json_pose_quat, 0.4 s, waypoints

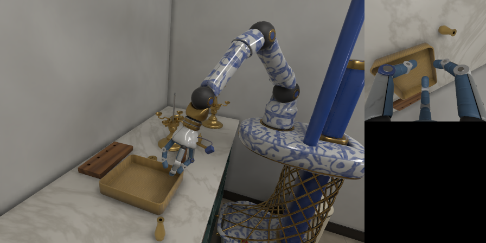R 400 512 147, 21 34 -92, 64 66 39, 40, tips 0 -28 146, 24 14 146, -24 14 146. Base. Camera 203 1038 555, 30 -87 -39, -93 -35 7
{"arm": {"position": [0.400, 0.512, 0.147], "rotation": [0.038, 0.357, 0.911, 0.200], "gripper": 0.040, "thumb": [0.000, -0.028, 0.146], "index": [0.024, 0.014, 0.146], "middle": [-0.024, 0.014, 0.146]}, "base": [0.000, 0.000, 0.000]}

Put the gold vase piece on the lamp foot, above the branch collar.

{"arm": {"position": [0.369, 0.640, 0.111], "rotation": [0.041, 0.196, 0.956, 0.213], "thumb": [0.000, -0.028, 0.147]}}
